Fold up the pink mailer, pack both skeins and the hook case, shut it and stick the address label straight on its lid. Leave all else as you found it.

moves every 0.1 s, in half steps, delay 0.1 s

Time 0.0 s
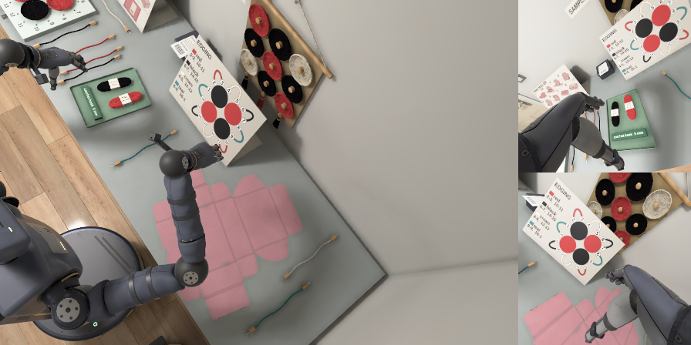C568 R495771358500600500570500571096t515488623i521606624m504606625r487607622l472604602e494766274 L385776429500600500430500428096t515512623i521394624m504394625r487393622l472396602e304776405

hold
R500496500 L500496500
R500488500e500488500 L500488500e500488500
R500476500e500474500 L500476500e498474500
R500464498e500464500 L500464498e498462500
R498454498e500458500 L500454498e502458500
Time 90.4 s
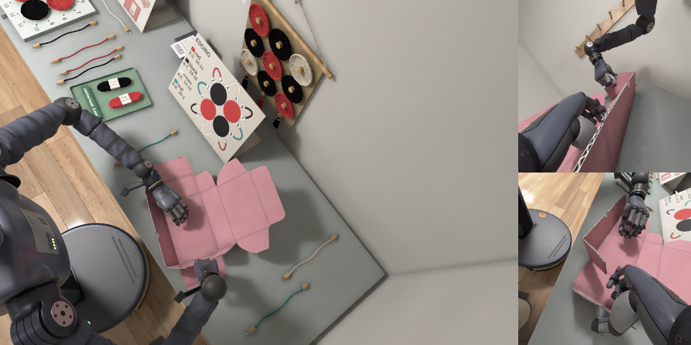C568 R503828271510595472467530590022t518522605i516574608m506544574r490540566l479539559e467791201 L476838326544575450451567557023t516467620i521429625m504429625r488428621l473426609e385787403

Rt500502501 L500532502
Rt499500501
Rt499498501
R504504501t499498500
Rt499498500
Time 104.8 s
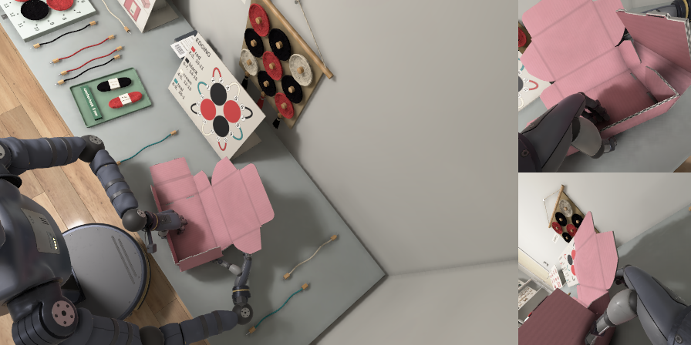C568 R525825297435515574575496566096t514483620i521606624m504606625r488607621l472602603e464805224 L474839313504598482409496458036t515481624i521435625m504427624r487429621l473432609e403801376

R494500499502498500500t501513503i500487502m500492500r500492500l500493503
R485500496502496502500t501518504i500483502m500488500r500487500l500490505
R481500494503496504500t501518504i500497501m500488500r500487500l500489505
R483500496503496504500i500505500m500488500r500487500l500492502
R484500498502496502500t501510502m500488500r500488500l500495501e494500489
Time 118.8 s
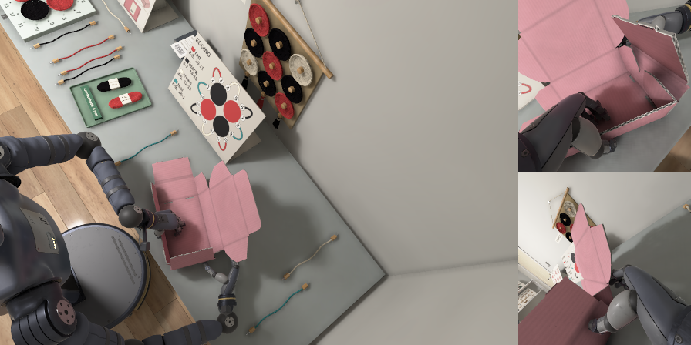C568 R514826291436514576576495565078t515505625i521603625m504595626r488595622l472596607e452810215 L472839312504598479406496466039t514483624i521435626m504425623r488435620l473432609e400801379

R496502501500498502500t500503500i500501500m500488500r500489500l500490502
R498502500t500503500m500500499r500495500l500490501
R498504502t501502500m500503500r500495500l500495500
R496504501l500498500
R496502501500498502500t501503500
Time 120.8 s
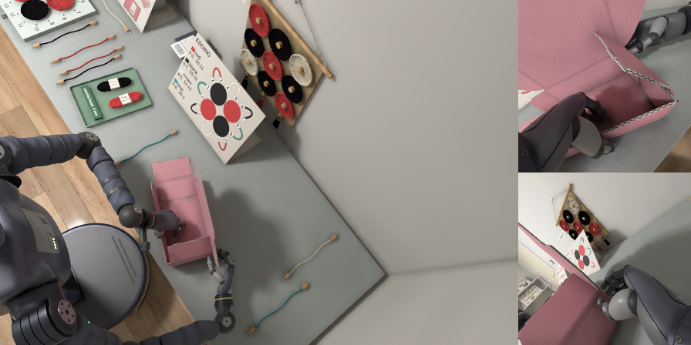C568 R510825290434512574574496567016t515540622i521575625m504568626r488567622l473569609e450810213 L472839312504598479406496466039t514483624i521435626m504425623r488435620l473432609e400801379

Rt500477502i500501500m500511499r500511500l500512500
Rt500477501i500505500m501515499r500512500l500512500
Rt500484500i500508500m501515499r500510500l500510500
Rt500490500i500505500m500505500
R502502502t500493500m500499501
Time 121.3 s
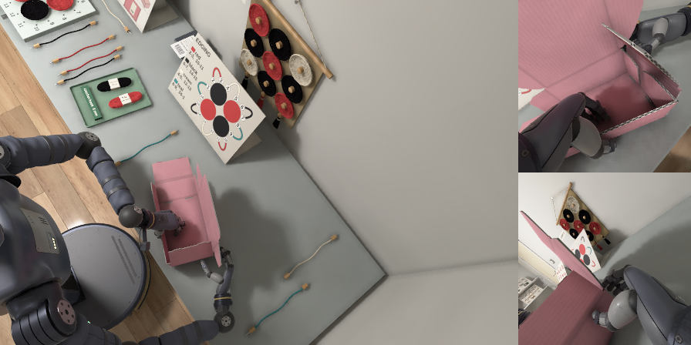C568 R509825291433512573574496568054t515514624i521581625m504584624r488579622l473582610e450810213 L472839312504598479406496466039t514483624i521435626m504425623r488435620l473432609e400801379

hold
Rm500498500
Rt501497500i500503500m500502500r500504500l500503500
R504502501
hold
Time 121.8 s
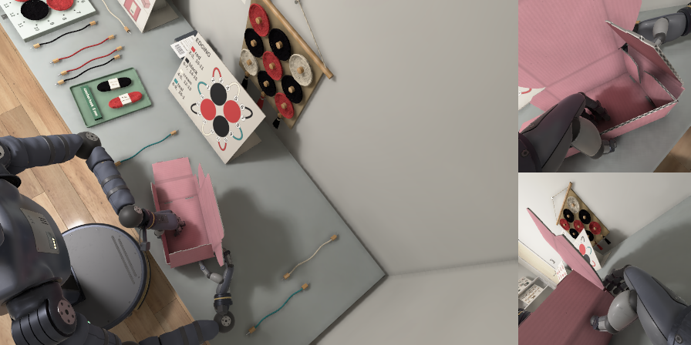C568 R509825291433512573574496568059t515508624i521583625m504581625r488581622l473583610e450810213 L472839312504598479406496466039t514483624i521435626m504425623r488435620l473432609e400801379

Rt501500500
Rt501507500i500497500m500498500r500495500l500495500
Rt501509500i500495500
Rt501509500
Rt500508500i500495500m500497500r500497500l500498500
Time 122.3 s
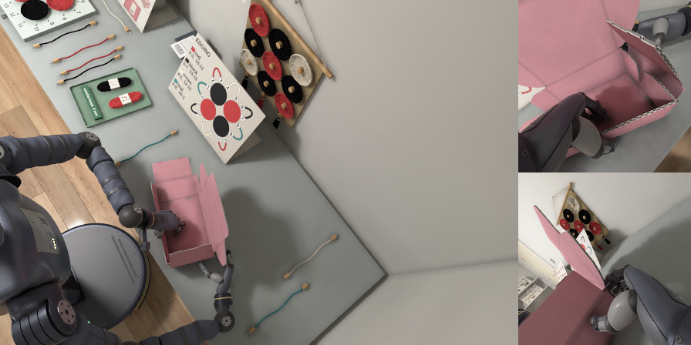C568 R509825291433512573573496568059t515510624i521585625m504582625r488580622l473581610e450810214 L472839312504598479406496466039t514483624i521435626m504425623r488435620l473432609e400801379

Rt500506500i500494500m500497500r500497500l500498500
Rt500506500m500496500r500497500l500497500
Ri500494500r500497500l500497500
Rm500497500r500497500l500497500
Ri500495500m500497500r500496500l500497500
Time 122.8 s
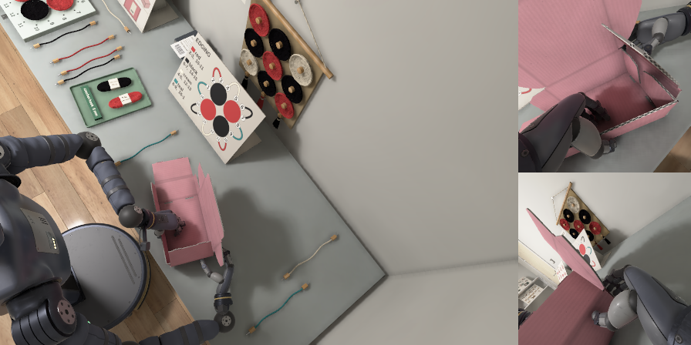C568 R509825291433512573573496568048t515517624i521581625m504579626r488576622l473578610e450810214 L472839312504598479406496466039t514483624i521435626m504425623r488435620l473432609e400801379

Rl500497500
Rt500502500
Rt500501500i500498500
R502502502498500502500t500500499
R500496502492500513500
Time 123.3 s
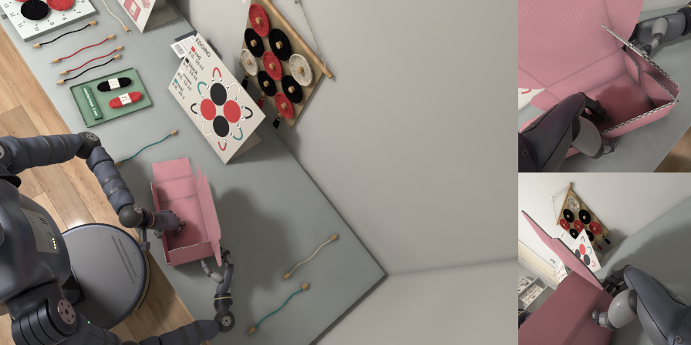C568 R509825291433512573573496568045t515517625i521579626m504577626r488572622l472574610e450810214 L472839312504598479406496466039t514483624i521435626m504425623r488435620l473432609e400801379

R498490502484502528500i500499500
R503480506477504541500t501500501
R508474511474506548500e517472463
R510472515476516546500t501495501i500505500m500505500r500505499l500505500e511472460
R507478519481526541500m500507500r500508499l500512500e494480458
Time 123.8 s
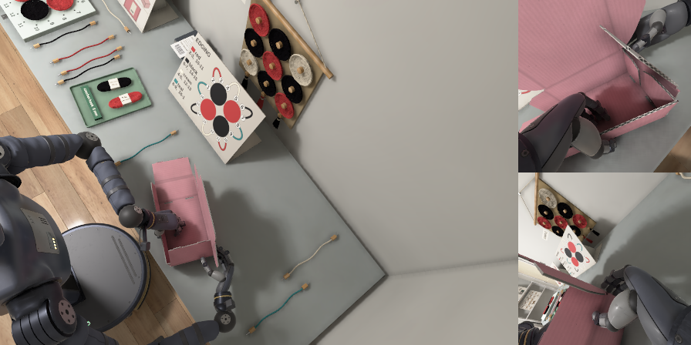C568 R509821292433505574572527564045t515516624i521578626m504576626r487576622l472574610e452806207 L472839312504598479406496466039t514483624i521435626m504425623r488435620l473432609e400801379

R497490521489538526500t500502500i500497500m500497500r500499499l500497500e466494458
R490502519495546511500r500499500
R492502513501534504500t500499500i500502500m500503500r500502500l500504499
hold
hold
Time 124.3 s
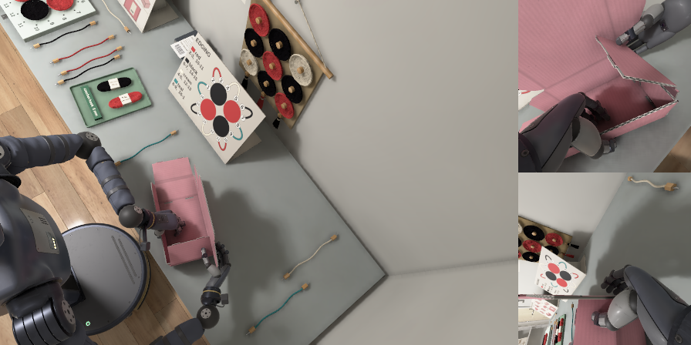C568 R509818296458501591581547537047t515515625i521577626m504576626r487580622l473580609e444804197 L472839312504598479406496466039t514483624i521435626m504425623r488435620l473432609e400801379

R502504502500500500500
hold
hold
R495512507501520492500
R489520512502536482500
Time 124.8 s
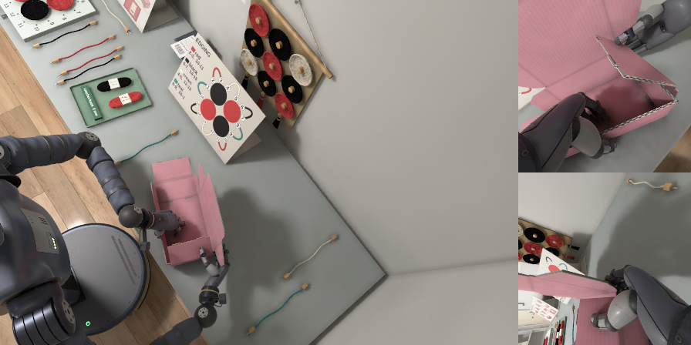C568 R509818297461501592582546535057t516511625i521583626m504583626r487584621l473587609e444805197 L472839312504598479406496466039t514483624i521435626m504425623r488435620l473432609e400801379

R485522508504532473500
R486522504504522469500
R490522499500510470500
R494518499498500468500
R496518497498492468500
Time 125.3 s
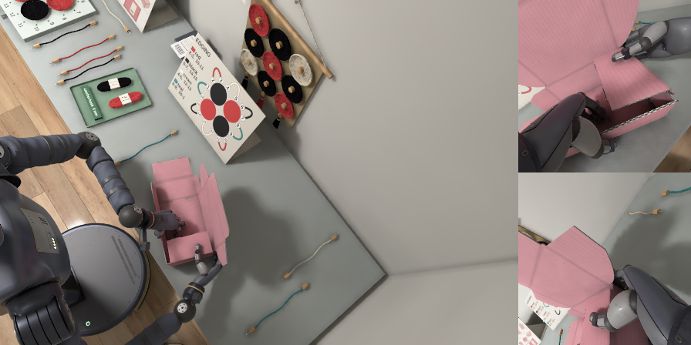C568 R506822298481506598596521517055t519513625i521583626m504583626r487584622l473587609e428812200 L472839312504598479406496466039t514483624i521435626m504425623r488435620l473432609e400801379

R493516495498490472500t496505500i500493500m500491500l500498500
R495516495498494482500
hold
R500516498l500498500
hold
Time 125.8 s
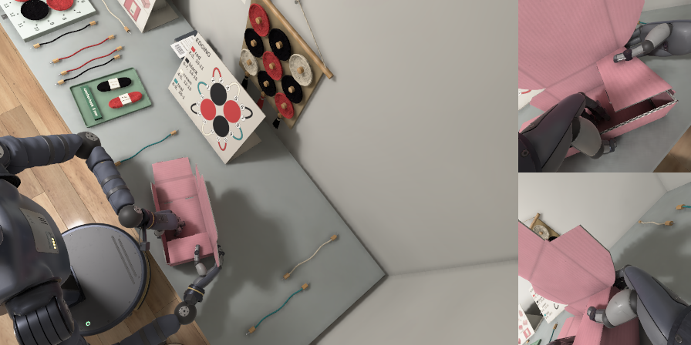C568 R505823298478510597597505522043t526519625i521577626m504577626r487584622l473584609e424815205 L472839312504598479406496466039t514483624i521435626m504425623r488435620l473432609e400801379

L494534501497498506500t501499500i500499500r499498502l500499500
Rm500497499l500498500 L495518507492498503500t501504501i500491501m500492503r499492502l499492501
L498500512488498498500t501515501i500477501m500485502r499484503l500482500
L501482510489498479500t500521500i500469500m500480501r499469502l500475497e467504525
L505466505493500461500t500519499i500476499m500481501r500471501l500478495e459508524
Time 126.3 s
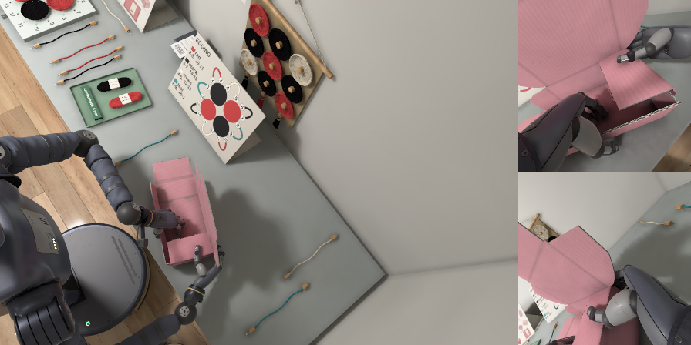C568 R505823297478510597597506522044t527518625i521577626m504577626r487584622l473581609e424815204 L471837313508596474406498466061t516492626i521419627m504415625r488425622l472418610e397801381

Rl500498500 L500454498495502450500t500513498m500489500r500482499e452514519
L499450492499504446500t500508498r500493499e451516511
L500450482503504447500t500502499m500499500e462518499
L502456471504504457500t500498500l500498499
Rl499499500 L513474460501502478500
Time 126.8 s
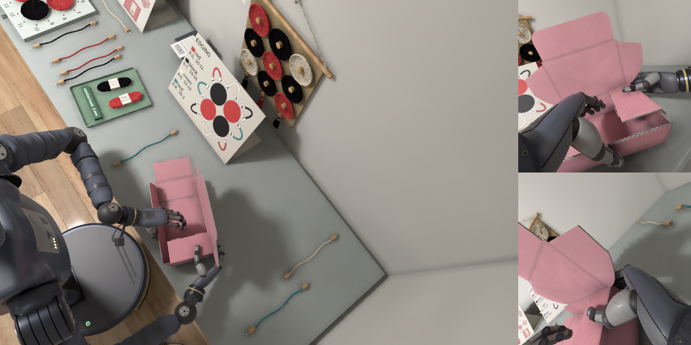C568 R505823298478511597597506522044t527518625i521576626m504576626r487584622l473580609e424815204 L473824310549583473414540469094t515509623i521401626m504400625r487400622l472402606e386805385

L524494452498500500500t500497501
L527520464493500523500
Rl500498500 L523540479489498538500e541492478
R498516500498498498500 L518548485485498542500t500497501
R498516500496498497500 L516548482485500542500
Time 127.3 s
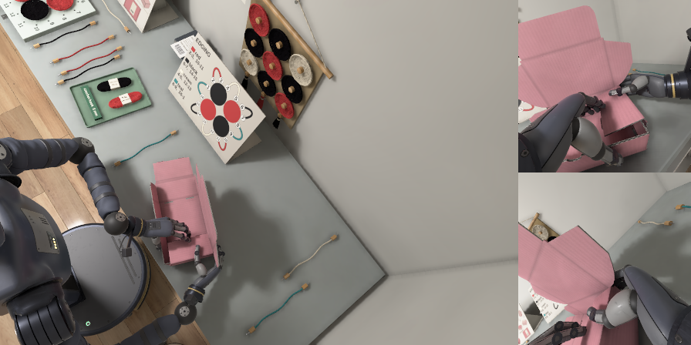C568 R505823298477511597597506522043t526518625i521576626m504576626r487584622l472578609e425815204 L477829301534588467409523466092t515507624i521401626m504401625r487400622l472401605e395806375

R500518500495500495500 L515546474489502536500t500497501
R500520498496500497500 L514540470492502527500i499501500
L507540477t501496501i500505501
R497520504500498498500 Li502510502
L507536489500504514500i503513503
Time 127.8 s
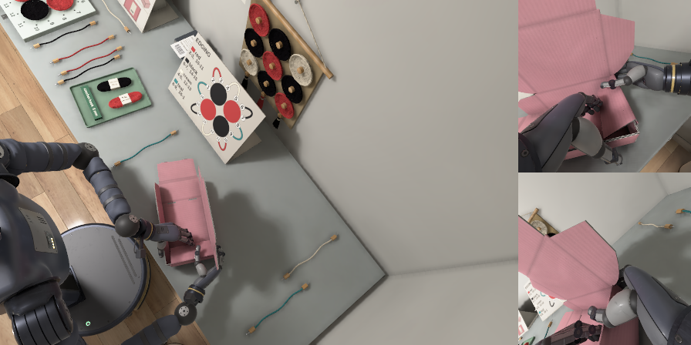C568 R505823297478516596597504522043t525520625i521577626m504578626r487584622l472579609e426814203 L478832297523590462407508464095t515505625i518392623m504400625r487400622l472401605e398806371

R498520502500500500500 L506536487i503515503
L506534487i503516504
R497520504 L507534489i503518505
L505530491498508516500i503520505
L503514504498510514500i504521505e511484519
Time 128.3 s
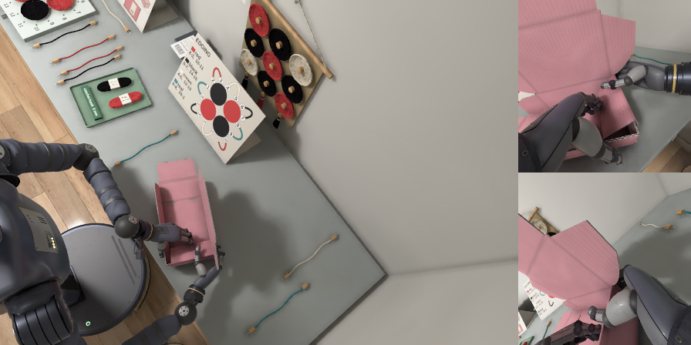C568 R505823297478517596597504522043t525520625i521577626m504578626r487584622l472579609e426813202 L479832297524590462408509462094t515505625i519393622m504401625r487400622l472401605e398807370

L502496516500512512500t501498500i504523505
L506492515499512510500t500498500i503524505
L511498509499510508500i501520504
L513504504501508504500t499496501i500514502
L512506502t499493502i500510501
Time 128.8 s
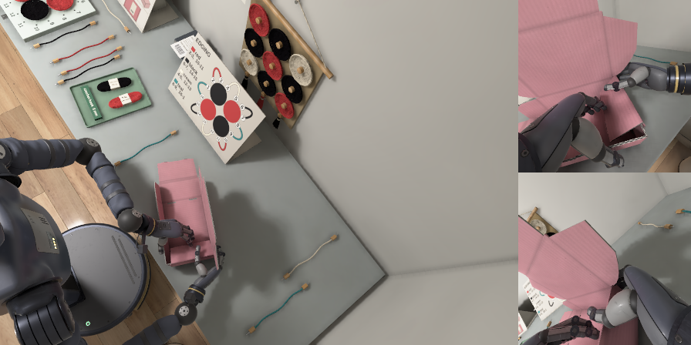C568 R505823297478517596597504522043t526519625i521577626m504577626r487584622l473578609e426813202 L479830300519590461406506467091t516510623i522407627m504401625r487400622l472401605e400804375

Li501508500
L508506501t499489503i501506500
Lt499486503i501504500
Lt499485503i500503500
L508504503500504502500t499484503i500502500
L509498505501504496500t499486503i500501500
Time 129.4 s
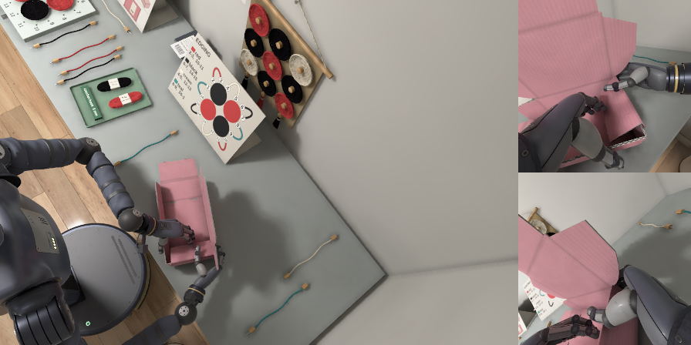C568 R505823297478517596598504522043t526519625i521577626m504577626r487584622l473578609e426813202 L479830300519590462405507468091t515510623i522407626m504401625r487400622l472401605e400804375

L511490509504504487500t499487503i501501500
L506488511506502483500i500497500
L502486512506502481500t499496501i500496500
L503490510504502485500t499497501i500495500
L505494505503500492500t499498500i500496499
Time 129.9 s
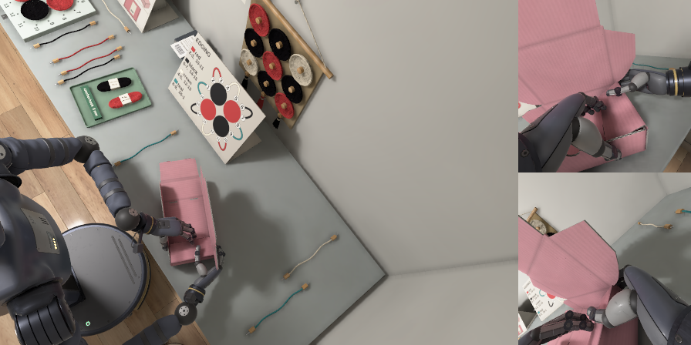C568 R505823297478516596598505522044t527519625i521577626m504577626r487584622l473578609e426813202 L481828302529589465406519471083t515501626i522405626m504401625r487400622l472401605e397804377

L503496504501500496500t499498500
Lt499498500i499498499
hold
Lt499499500
L502506500500500502500
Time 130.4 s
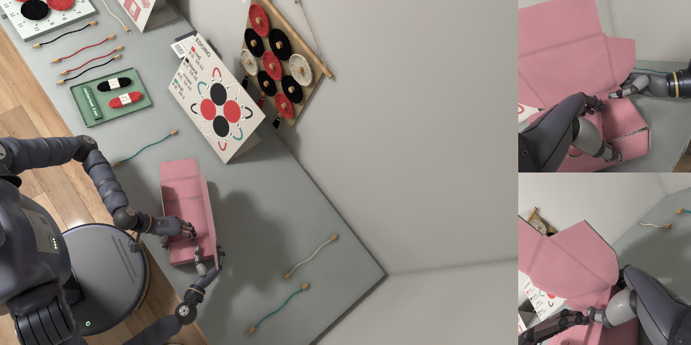C568 R505823297478516596598505522044t527519625i521577626m504577626r487584622l473578609e426813202 L481827302533588466407524471087t515503625i521401625m504401625r487400622l472401605e396804377

L501526490496502517500t500500499
L499546478492502529500e520496483
L502546469490502530500e523498477
L504540467493500523500t500501500e523502473
R496518503500498498500 L503530465498500516500i500502501
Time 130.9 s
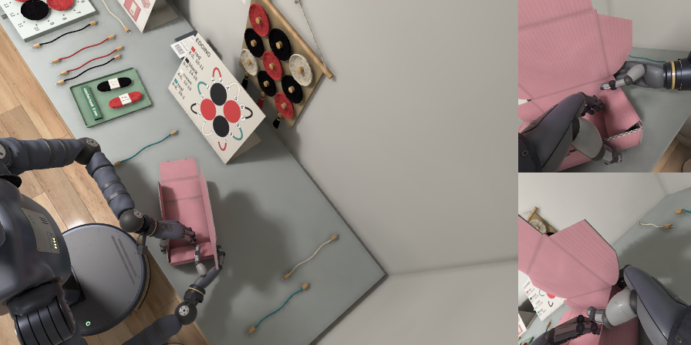C568 R505824297478517596598505522044t527518625i521577626m504577626r487584622l473578609e426813202 L480834298518590461404507472089t515503624i521399625m504401625r487400622l472401605e399804374

R496520501498498498500 L504522467501500510500t500501501
L503514477501500506500i501503501
Lt501499500i502504501
Lt501497501i502504501r500504500l500501500
Lt501491502i502506502m500502500r500507500l500503501
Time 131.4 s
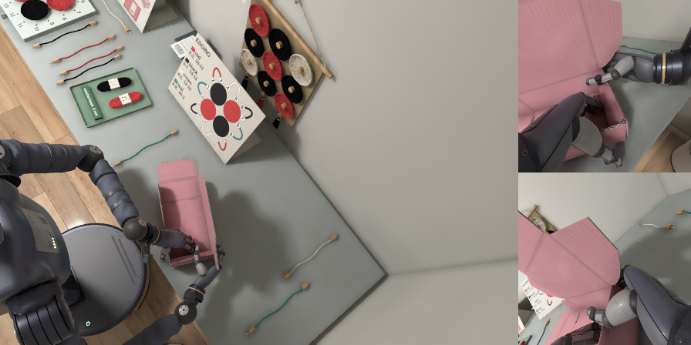C568 R505824297478518596597504522044t527519625i521577626m504577626r487584622l473578609e427813201 L480837293512591461404500470094t514508624i519397625m504401625r488398621l472401605e403805369

R496520501502500498500
hold
L506514487501502506500t501495501
R496520501500498500500 L509518477503502508500
L510520468503502510500
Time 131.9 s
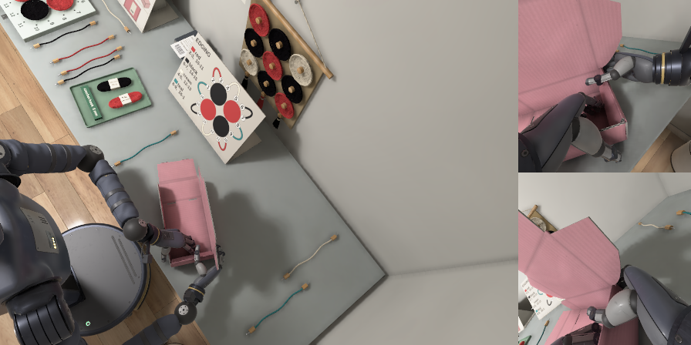C568 R505824297478519596598504522043t527519625i521577626m504577626r487584622l473578609e426813201 L480837292512591461404500471087t514502625i520399625m504402625r488403621l473408608e403805368

L510520470506502511500
R498520502502500500500 L509522475506502511500
L508524481505502509500
R496520503500500498500 L506524485503504510500
R496522503 L506524487503504510500
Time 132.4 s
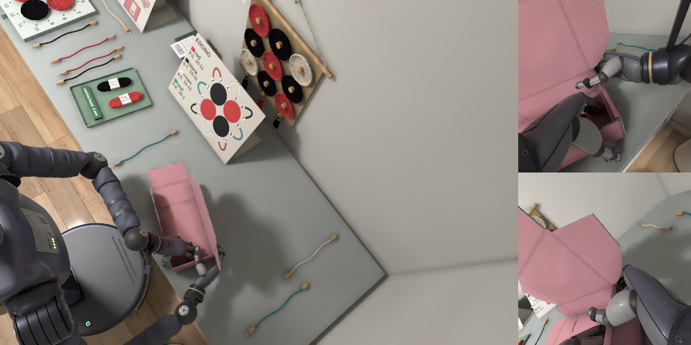C568 R505824297477520595597504522043t525519625i521576626m504577626r487584622l473579609e427813201 L481838287510594467405500470086t514502625i520401626m504402625r488403620l473408608e407804362

R496524503496500497500
R496528501489500493500
R494530501487498494500
R494532501487498494500 Li500501500
R494534501489498493500
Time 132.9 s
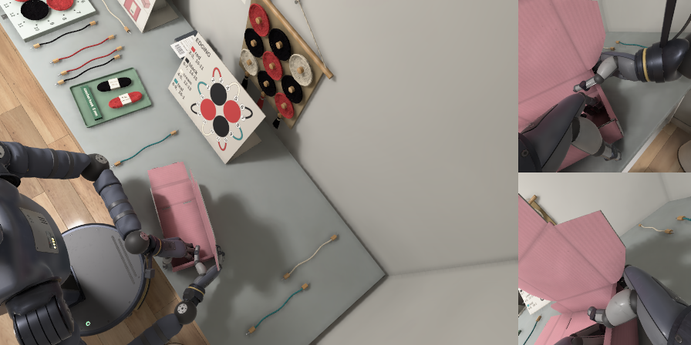C568 R505825297478529593597502522043t526519625i521576626m504577626r487584622l473579609e429810198 L481838286509595469404500470083t514500626i521403627m504403625r488403620l473408608e408804360

R494534503
R494532503497500496500
hold
hold
R492526503502498498500 L503518496
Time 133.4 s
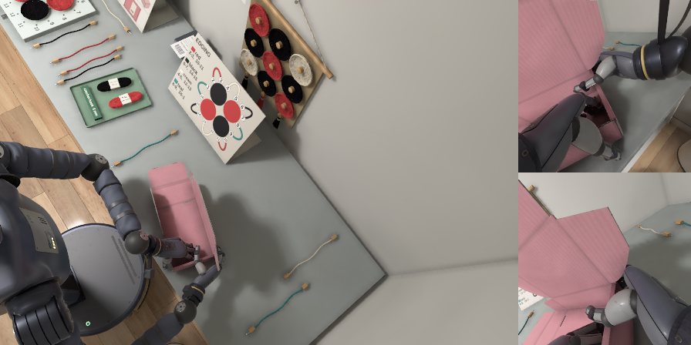C568 R505826297479535591598501522043t530519625i521576626m504577626r487584622l473579609e431809196 L481838286509595469404500471083t514500626i520403626m504402625r488403620l473407608e409804360

R493520505 L503512496
R495518505 L505508493e509490505
R492516503 L505504491e515484506
R492516503 L506504487e516484502
L506504485e516484498
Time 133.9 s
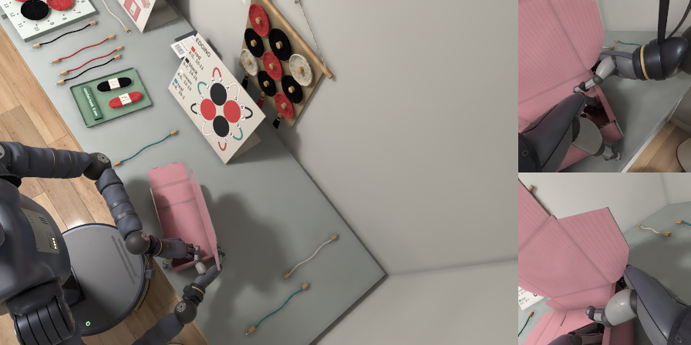C568 R505826297479535591597502522043t529519625i521576626m504577626r487584622l473579609e431809196 L481838286508595469404498471083t514500626i519403626m504402625r487403621l473407608e410802361

L506504483e516484498
L508504483e516484498
Re492506503 L508504483e516486498
Le514486500
R493522507
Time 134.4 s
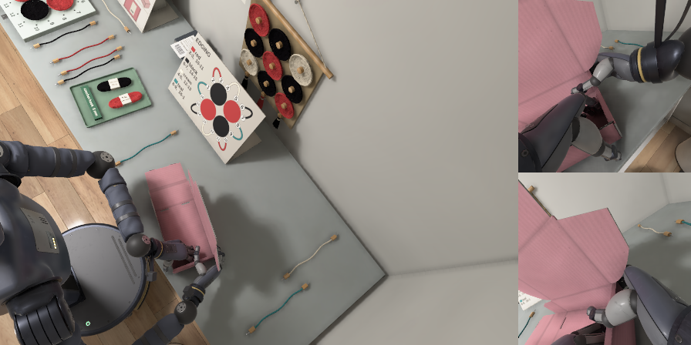C568 R505826297478534591597502523043t527519625i521576626m504576626r487584622l473580609e431808196 L482838284508595469405498469083t514501626i516403626m504402625r487404621l473407608e414798361

R493526507
R493532505
R493534505
R493534505 L507506489
R493534505 Lt501497500i505502500m500501500
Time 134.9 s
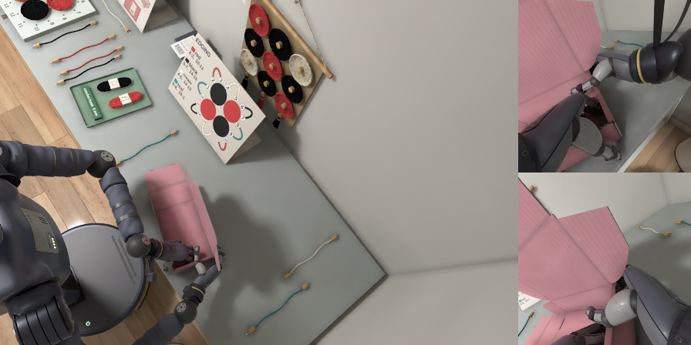C568 R505826297479535591597501522043t529518625i521576626m504576626r487584622l473579609e431808196 L482838284508595469405498469084t515501626i516403626m504402625r488404621l473407608e415797361

hold
Lr500502501l500498499
Lm500502500r500503501l500499500
Lt500501500m500501500
Lt500502500i505501501l499499500
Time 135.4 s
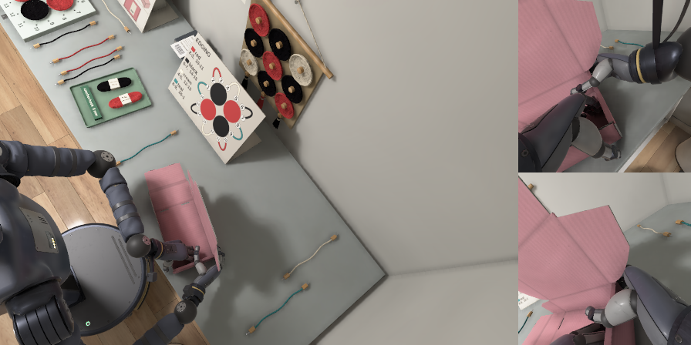C568 R505827297479535591597501522043t530518625i521576626m504576625r487584622l473579609e432808195 L482838284507595469405498469081t515498626i516403625m504403625r488404621l473407608e415797361

Lt500503499
Lt500503499i505500500
R493532507 L506502485
R491534509 L506500483r500504500
R491536509 L508498481t500502500i505498500m501497500r500495500l500494497
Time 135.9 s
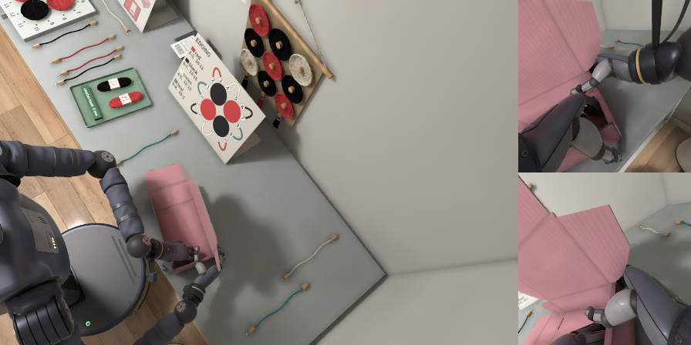C568 R505827297479536591598502522044t530517625i521576626m504575625r487584622l473579609e432808195 L482838284507595470405497469084t515503625i516403625m503404625r487405621l472407608e415797361

R489538510 L508496481
R489542510
R491544507 Lt500502500i506498501r500498500
R491544507 Li507498501m501499500l499496498
Li508498501
